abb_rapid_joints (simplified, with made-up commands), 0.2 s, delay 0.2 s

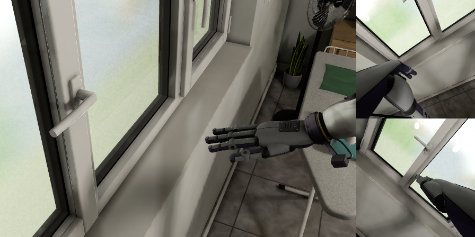R joints -39 0 107 -58 54 58, 464 -166 1216, 24 -3 -97, 97 -3 24, 33, tips 60 115 82, 33 158 106, 5 170 111, -22 162 105. L joints -36 -7 106 -40 64 43, 395 212 1186, 0 0 -100, -100 0 0, 106, tips 17 12 136, 28 -115 137, 6 -116 138, -18 -116 134. Camera 510 476 1806, 16 -79 -60, -97 -23 4
T_ROB_R: MoveAbsJ [-38.9,-0.5,106.5,-57.5,53.9,58.1], v10, fine, tool0;
T_ROB_R: g_MoveTo 33.1;
T_ROB_R: Set_thumb [59.5,114.7,82.1];
T_ROB_R: Set_index [33.4,158.4,105.5];
T_ROB_R: Set_middle [5.5,170.2,110.9];
T_ROB_R: Set_ring [-22.4,161.6,104.8];
T_ROB_L: MoveAbsJ [-36.5,-6.5,106.0,-40.1,63.9,42.5], v10, fine, tool0;
T_ROB_L: g_MoveTo 105.6;
T_ROB_L: Set_thumb [16.5,12.1,135.8];
T_ROB_L: Set_index [28.4,-114.9,137.3];
T_ROB_L: Set_middle [5.5,-115.6,137.8];
T_ROB_L: Set_ring [-17.6,-116.1,133.8];

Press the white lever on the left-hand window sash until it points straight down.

T_ROB_R: MoveAbsJ [-37.2,7.3,106.6,-84.7,45.6,81.5], v600, fine, tool0;
T_ROB_R: g_MoveTo 33.6;
T_ROB_R: Set_thumb [60.9,114.4,82.1];
T_ROB_R: Set_index [33.1,158.2,105.8];
T_ROB_R: Set_middle [5.5,169.8,110.9];
T_ROB_R: Set_ring [-22.3,161.4,104.3];
T_ROB_L: MoveAbsJ [-36.4,-6.5,106.0,-40.0,63.9,42.5], v10, fine, tool0;
